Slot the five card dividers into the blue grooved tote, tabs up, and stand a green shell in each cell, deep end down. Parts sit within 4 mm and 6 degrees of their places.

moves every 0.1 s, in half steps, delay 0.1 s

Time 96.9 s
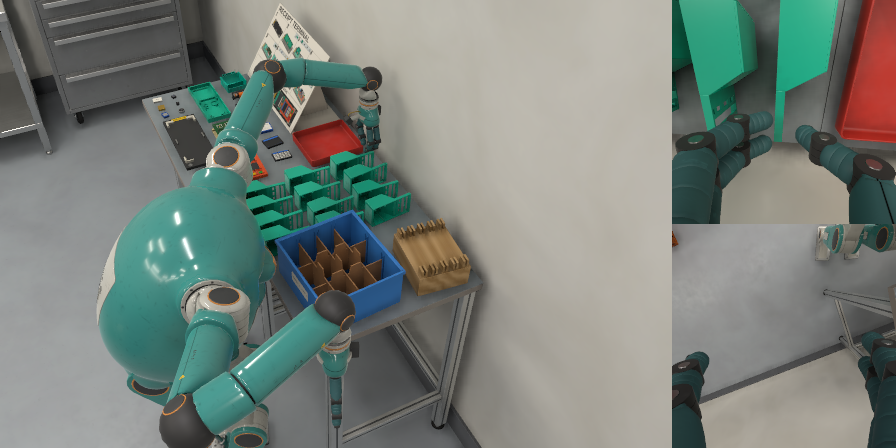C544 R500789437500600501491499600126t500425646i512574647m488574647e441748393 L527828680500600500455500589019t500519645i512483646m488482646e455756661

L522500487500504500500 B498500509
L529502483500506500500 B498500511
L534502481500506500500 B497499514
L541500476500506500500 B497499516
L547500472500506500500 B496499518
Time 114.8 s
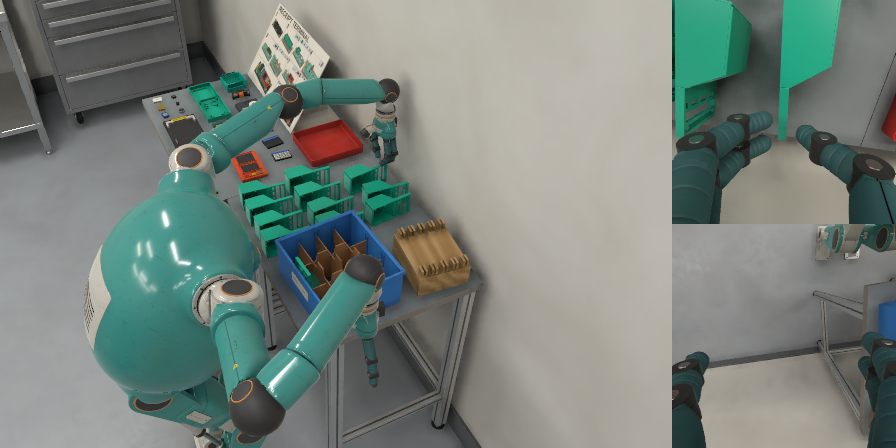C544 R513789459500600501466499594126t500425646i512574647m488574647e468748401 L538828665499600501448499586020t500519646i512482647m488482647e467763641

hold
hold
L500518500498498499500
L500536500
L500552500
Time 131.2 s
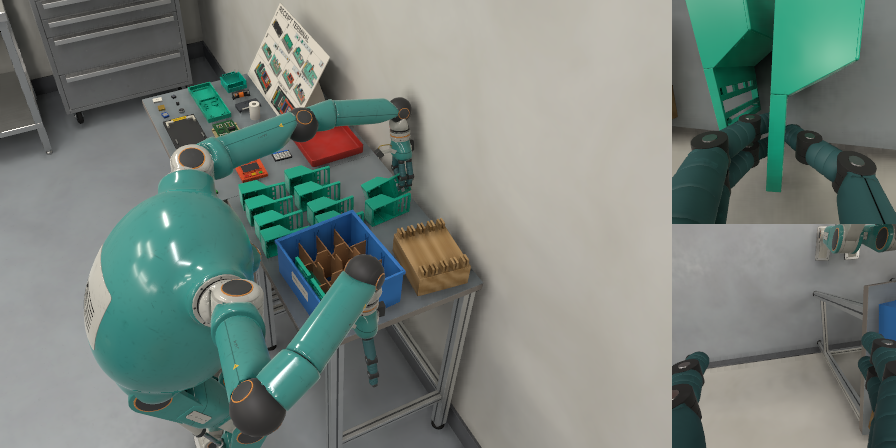C544 R513789459500600501466499594126t500425646i512574647m488574647e468748401 L552835644508597478466524591000t500507645i512491647m488490646e477774631

L488424496519500507500i500502499
L479432496531500513500i500501499
L479432498538500514500i500501500
L479442498537502516500
L486456497526502511500
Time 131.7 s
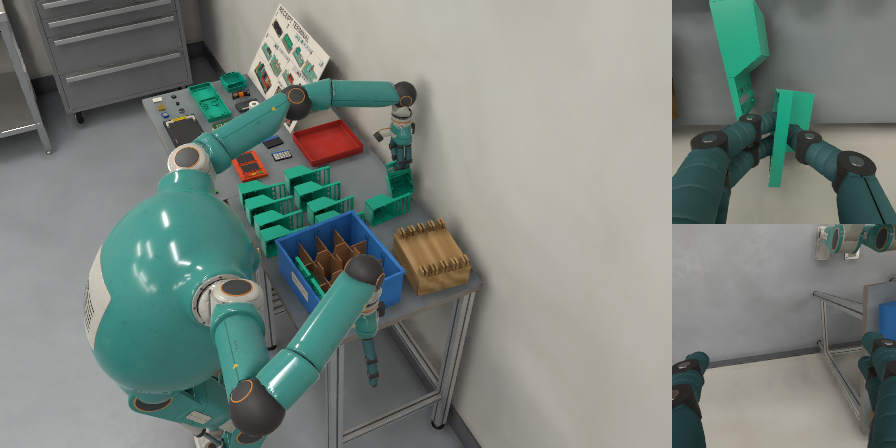C544 R513789459500600501466499594126t500425646i512574647m488574647e468748401 L547816644500600502465498593000t500507645i512491647m488490646e473757632

L492474498514500507500
hold
L500498500
hold
hold
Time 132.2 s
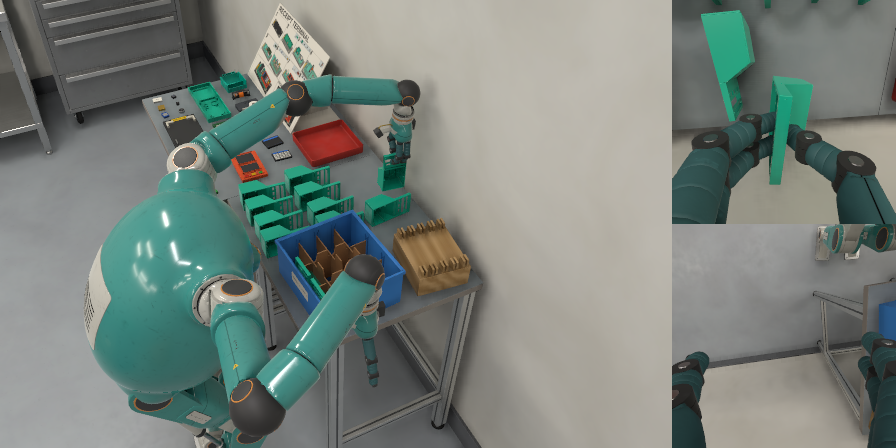C544 R513789459500600501466499594126t500425646i512574647m488574647e468748401 L546811644496599511465488593000t500507645i512491647m488490646e473752629

L500486500t500498499i500501499m500501500
L498468499t500496498i500503498m500503499
L495438493500504500500t500494498i500504498m500504499
L488418485500508500500t500494498e481454493
L469414464498518499500e459434511
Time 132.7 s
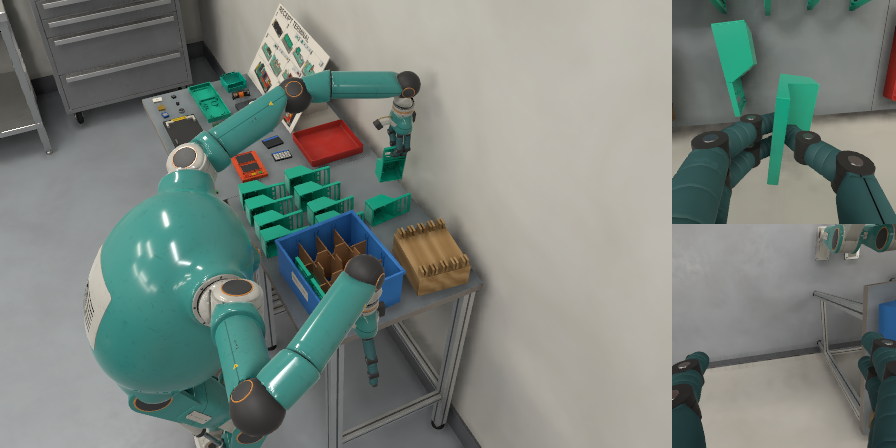C544 R513789459500600501466499594126t500425646i512574647m488574647e468748401 L545802643496599511467488594000t500505645i512493646m488491646e473749628

L450426444496526498500e438430529
L436450427496534500500i500504499m500504499e430440537
L427478418496538500500t500494497i500505498m500505498e434458538
L423494412496542500500i500506498m500506498e436468535
L418498405495544502500t500493497e443476529
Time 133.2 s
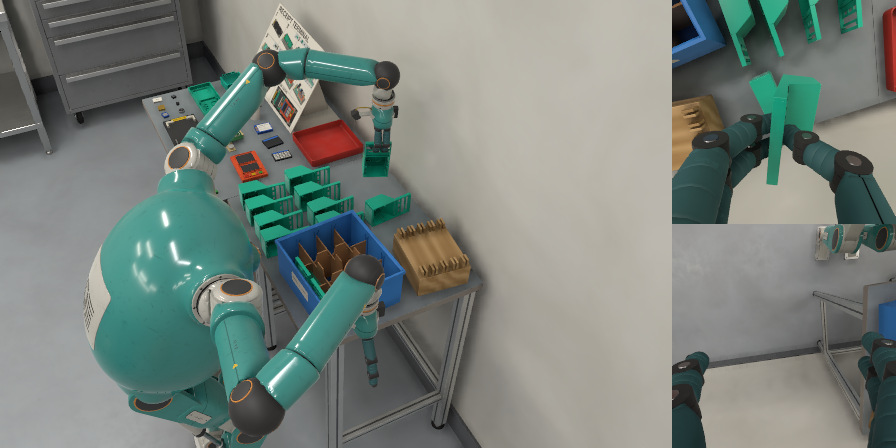C544 R513789459500600501466499594126t500425646i512574647m488574647e468748401 L529789625500600510494490599000t500505645i512493646m488492646e458733635

L415496401493546501500e453482523
L414500403492546503500e460486518
L414500403494546504500e470488510
L415498401494546504500e479486503
L415500401494546504500e490494502
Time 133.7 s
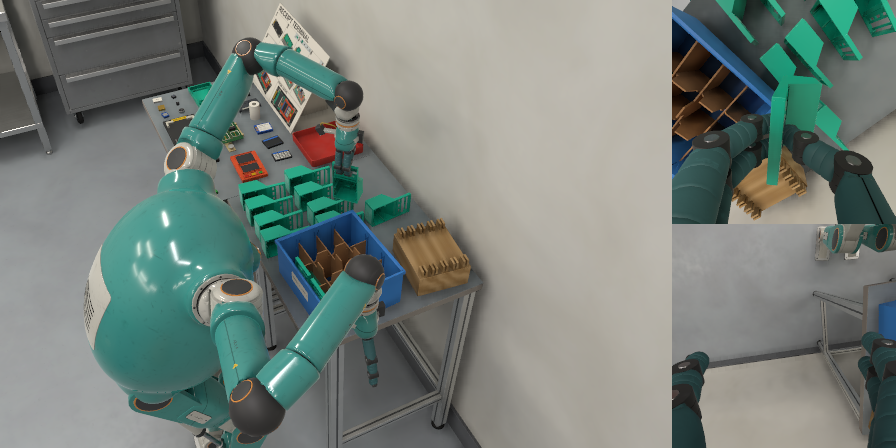C544 R513789459500600501466499594126t500425646i512574647m488574647e468748400 L506788599502600505536495593000t500504645i512493646m488492646e445728641

L415500401494546504500e503500499
L415500401494546504500e510496489
L417500402493546505500e515488479
L423500408496544504500e528494476
L431500418496538504500e534498472
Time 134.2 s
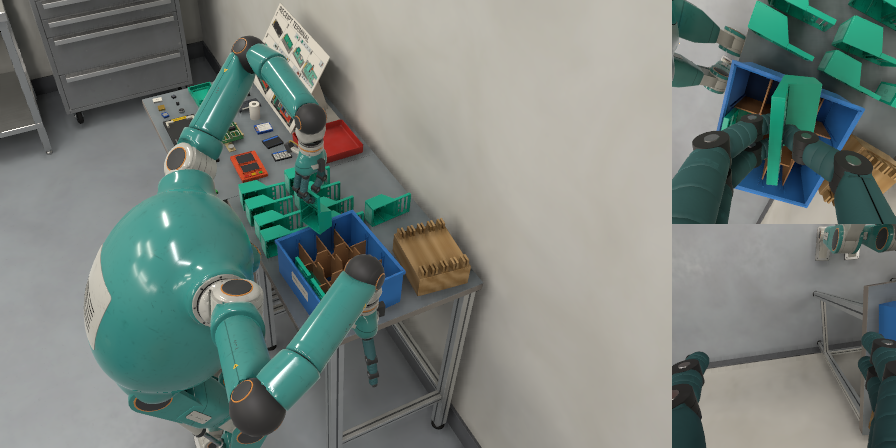C544 R513789459500600501466499594126t500425646i512574647m488574647e468748401 L484788573500600501572500570000t500504645i512493646m488492646e445726639

L446502437496528504500
L467504459496518503500
L484504478498510504500t500494497i500505498
L495504493499504502500t500496498i500503499m500503498
hold
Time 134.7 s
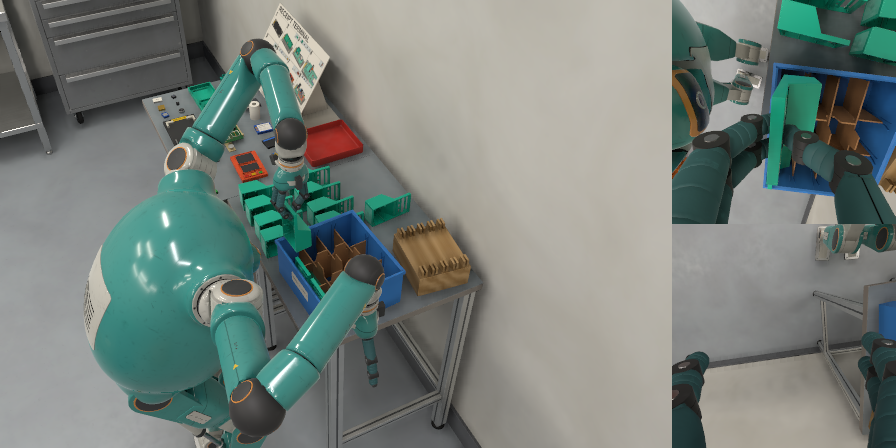C544 R513789459500600501466499594126t500425646i512574647m488574647e468748401 L473789561497600499584503555000t500504645i512493646m488492646e451724633

hold
L498502499496502503500
L499504497496506504500
L501510498
L503518499
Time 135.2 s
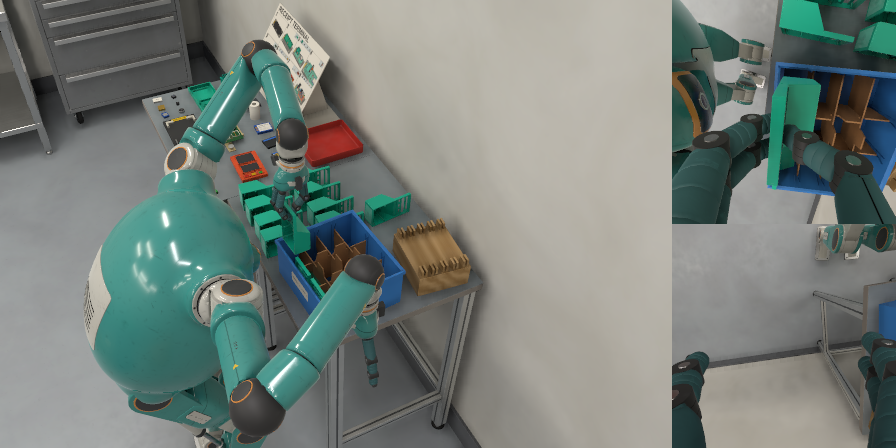C544 R513789459500600501466499594126t500425646i512574647m488574647e468748401 L473790560496600497585505552000t500505645i512493646m488492645e452725634

L503528499
L504534500
L502536501e509508500
L500532500
L496524500
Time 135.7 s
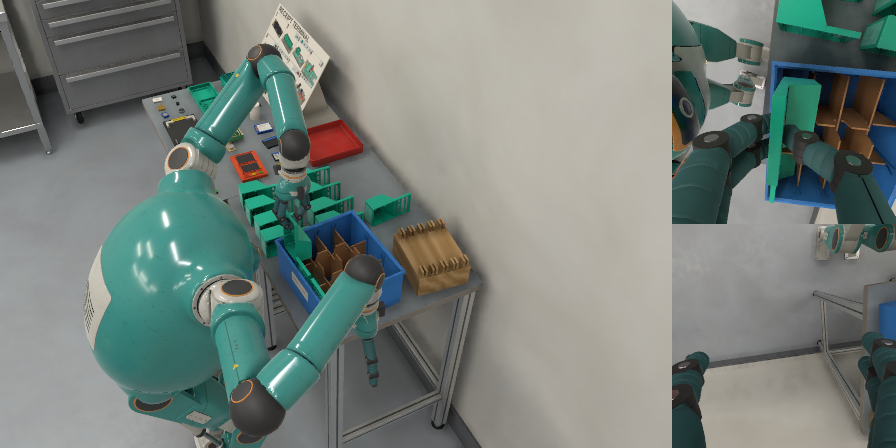C544 R513789459500600501466499594126t500425646i512574647m488574647e468748401 L474798560495600497585505552000t500505645i512493646m488492645e455728633

L490518502
L489516504
L495520506497500501500
L504530506497500505500
L509542504496500507500
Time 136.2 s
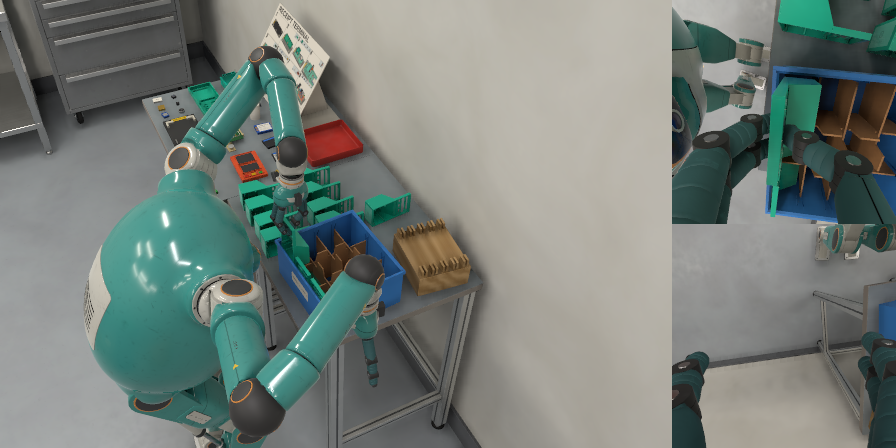C544 R513789459500600501466499594126t500425646i512574647m488574647e468748401 L472804561495600496585506552000t500505645i512493646m488492645e456730635

L512556504496500507500e521528504
L508562502
L504556502499500502500
L500548500t500494497i500504498m500504499
L500536500t500495498i500504499
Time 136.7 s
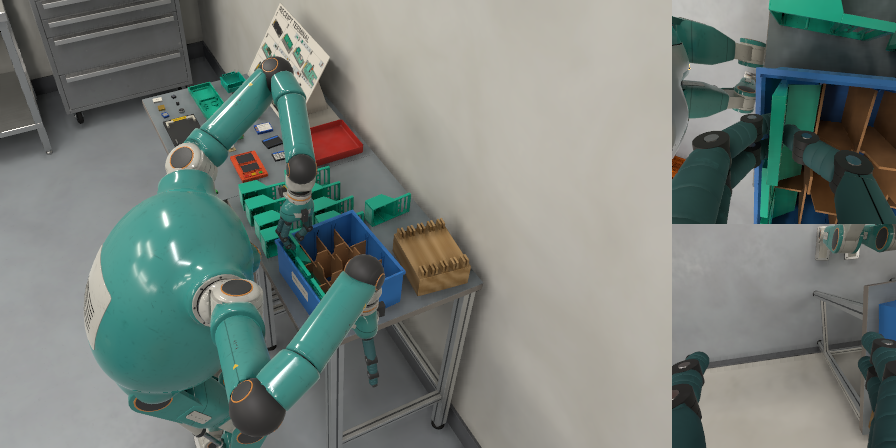C544 R513789459500600501466499594126t500425646i512574647m488574647e468748401 L474819562490599495585511552000t500505645i512493646m488492645e461738635

L500524500i500503499m500503499
L500514500t500496498
L500508500
hold
hold
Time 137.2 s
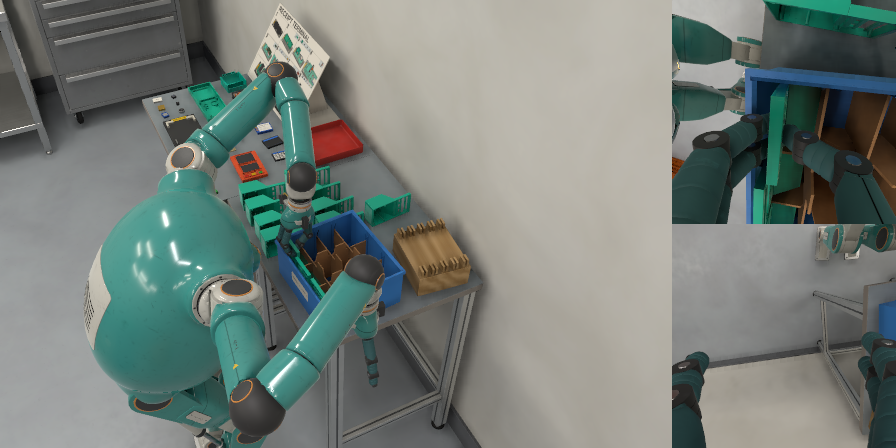C544 R513789459500600501466499594126t500425646i512574647m488574647e468748401 L474824562490599494585511552000t500504645i512492646m488492646e464742635

hold
L502500501t500498499i500502499m500502499
L504500502t500499500i500501500m500500501
L505500503t500502500i500498500m500498500
L504498504t500503500i500497500m500497500
L503494504t500505500i500496500m500496500
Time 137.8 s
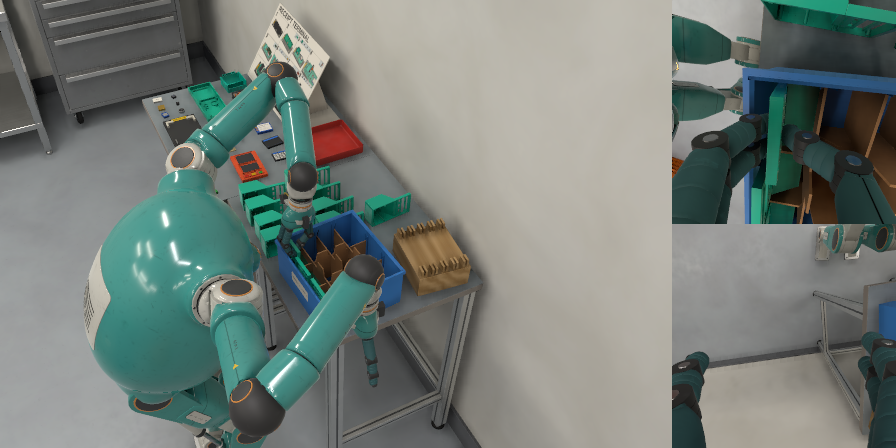C544 R513789459500600501466499594126t500425646i512574647m488574647e468748401 L475824562490599494585511551000t500505645i512491647m488490646e464742635

L500486500t500510500i500492500m500492500
L499478497t500511500i500491500m500491500e492484498
L497474496i500494500m500494500e488478501
L491462496m500499500
L490450497500498500500
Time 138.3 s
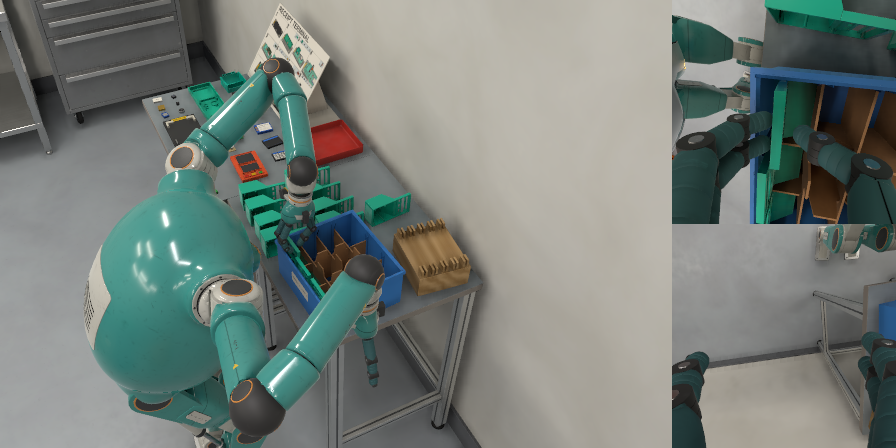C544 R513789459500600501466499594126t500425646i512574647m488574647e468748401 L474819562490599494585511552019t500517645i512482647m488481646e462739635

L508456511500488500500m500501500
L531472527500478500500
L559488552501466498500t500501501e470504528
L581498570504454497500e472508529
L592500580504448497500e479514523
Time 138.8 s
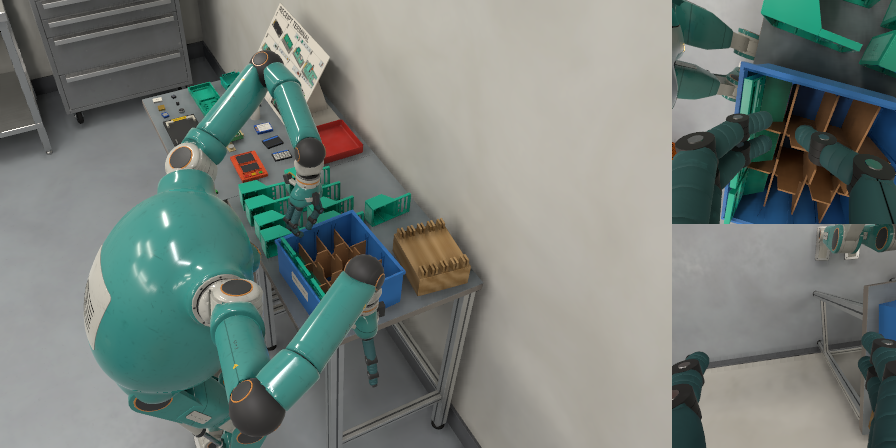C544 R513789459500600501466499594126t500425646i512574647m488574647e468748400 L483810570493599493573510568019t500519645i512482647m488482646e455736639

L596502582504446497500e487514518
L596502582505446498500e498512508
L596502580505448498500e506510501
L596506580505448498500e516512495
L596514580507446499500e525516490
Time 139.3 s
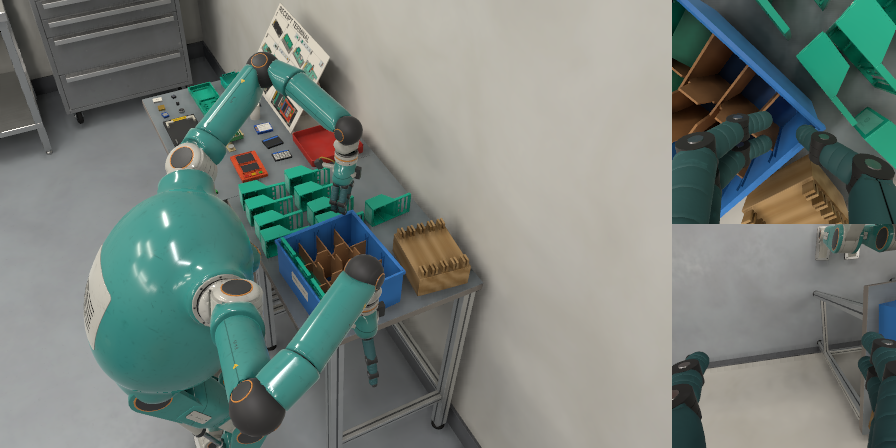C544 R513789459500600501466499594126t500425646i512574647m488574647e468748401 L509811592497600494531507595020t500519646i512482647m488482646e453740644

L598536581507446499500e533526488
L598560581505446498500e545538482
L596574580505446498500e553546475
L596570577507448499500
L586548570506454501500
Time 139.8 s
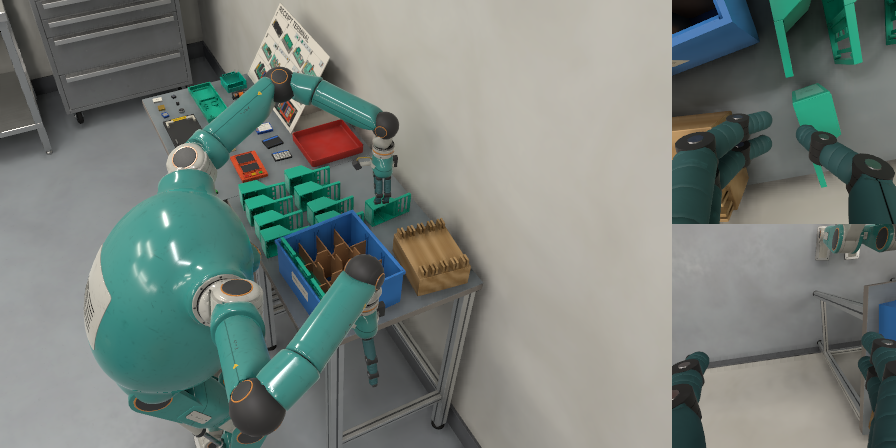C544 R513789459500600501466499594126t500425646i512574647m488574647e468748401 L535823614500600498481502598020t500519646i512482647m488482646e463748639

L579524562504458500500
L564510550503466499500
L547506535503476499500
L530502520503486499500
L514500507503494499500
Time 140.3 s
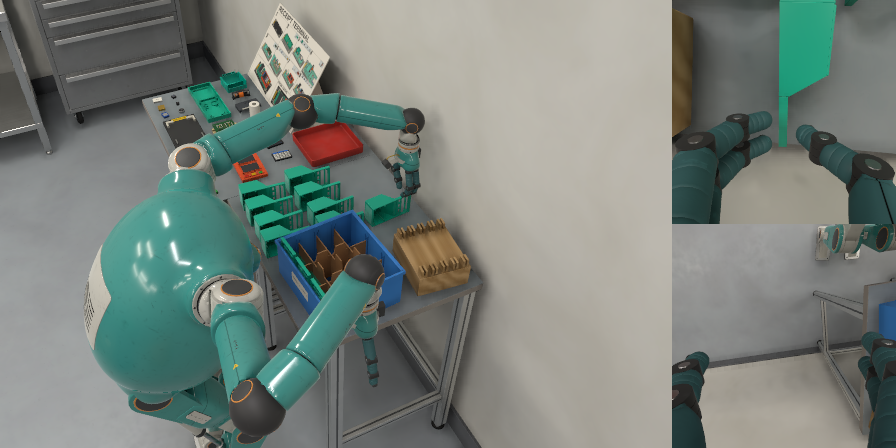C544 R513789459500600501466499594126t500425646i512574647m488574647e468748401 L552828628499600500451500587020t500519646i512482647m488482646e477762628

hold
L500500500
hold
L500510500
L500526500498498499500
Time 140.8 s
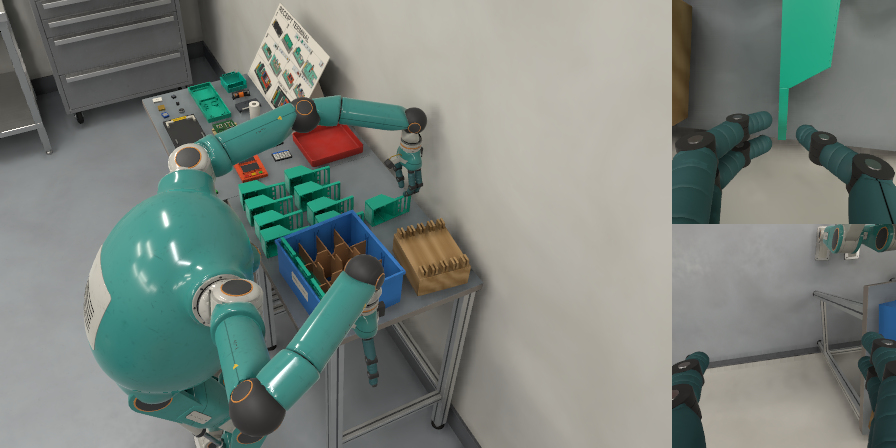C544 R513789459500600501466499594126t500425646i512574647m488574647e468748401 L553828629500600501450499587020t500519646i512482647m488482646e479763626

L500544500
L500558500e503524499
L501558498
L497548501
L499534502
